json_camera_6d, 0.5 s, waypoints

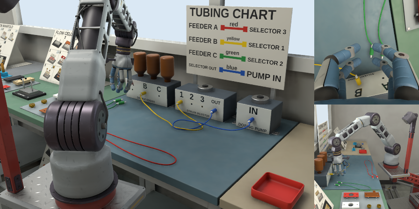R -161 -70 1430, -13 96 24, -56 -27 78, 24, tips 18 -20 147, 18 20 147, -18 20 147, -18 -21 147. Base. Camera 512, -3 -94 -35
{"arm": {"position": [-0.161, -0.070, 1.430], "rotation": [-0.820, 0.035, -0.571, -0.557, -0.271, 0.785], "gripper": 0.024, "thumb": [0.018, -0.020, 0.147], "index": [0.018, 0.020, 0.147], "middle": [-0.018, 0.020, 0.147], "ring": [-0.018, -0.021, 0.147]}, "base": [0.000, 0.000, 0.000]}

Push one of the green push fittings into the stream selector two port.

{"arm": {"position": [-0.187, -0.045, 1.448], "rotation": [-0.876, 0.003, -0.483, -0.461, -0.302, 0.834], "gripper": 0.024, "thumb": [0.018, -0.020, 0.147], "index": [0.018, 0.020, 0.147], "middle": [-0.018, 0.021, 0.147], "ring": [-0.018, -0.021, 0.147]}, "base": [0.000, 0.000, 0.000]}
